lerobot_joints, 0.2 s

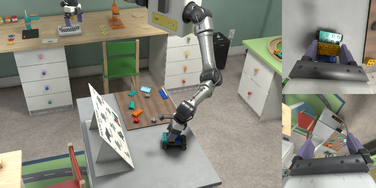R joints 95 60 -80 99 97 -97 117, 526 -347 437, 6 10 -99, -97 -22 -8, 94. L joints 24 36 -5 69 53 -82 -58, 555 472 77, 24 -27 -93, -75 -66 0, 62. Torso joints 489. Base. Camera 1530 1174 1206, -58 -55 -59, -69 72 1
{"right_j1.pos": 94.8, "right_j2.pos": 59.8, "right_j3.pos": -80.0, "right_j4.pos": 98.9, "right_j5.pos": 96.9, "right_j6.pos": -97.4, "right_j7.pos": 117.3, "right_grip.pos": 100, "left_j1.pos": 24.3, "left_j2.pos": 36.2, "left_j3.pos": -5.3, "left_j4.pos": 68.6, "left_j5.pos": 52.7, "left_j6.pos": -82.4, "left_j7.pos": -57.9, "left_grip.pos": 66, "t1.pos": 488.6, "forward.pos": 0.0, "left.pos": 0.0, "turn_left.pos": 0.0}

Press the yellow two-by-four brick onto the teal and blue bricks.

{"right_j1.pos": 94.8, "right_j2.pos": 59.8, "right_j3.pos": -80.0, "right_j4.pos": 98.9, "right_j5.pos": 96.8, "right_j6.pos": -97.4, "right_j7.pos": 117.3, "right_grip.pos": 100, "left_j1.pos": 23.1, "left_j2.pos": 36.0, "left_j3.pos": -3.5, "left_j4.pos": 68.2, "left_j5.pos": 55.0, "left_j6.pos": -80.6, "left_j7.pos": -60.0, "left_grip.pos": 56, "t1.pos": 488.6, "forward.pos": -0.1, "left.pos": 0.0, "turn_left.pos": 0.0}
